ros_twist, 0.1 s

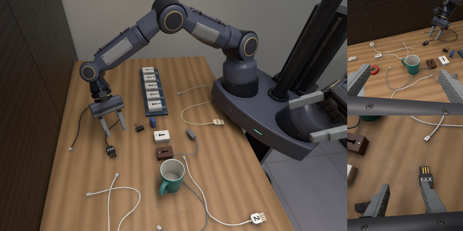R 601 -268 78, 3 57 -82, 99 -13 -6, 50. L 348 179 380, 69 -55 -47, -69 -71 -18, 110. Base. Camera 795 229 709, -48 -50 -73, -77 63 8

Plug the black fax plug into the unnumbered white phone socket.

right_twist: {linear: {x: 0.088, y: -0.070, z: -0.059}, angular: {x: 0.49, y: -0.20, z: 0.05}}
right_gripper: {position: 0.050}
left_twist: {linear: {x: 0.001, y: -0.004, z: 0.000}, angular: {x: 0.00, y: 0.00, z: 0.00}}
left_gripper: {position: 0.110}
cmd_vel: {linear: {x: 0.000, y: 0.000}, angular: {z: 0.00}}
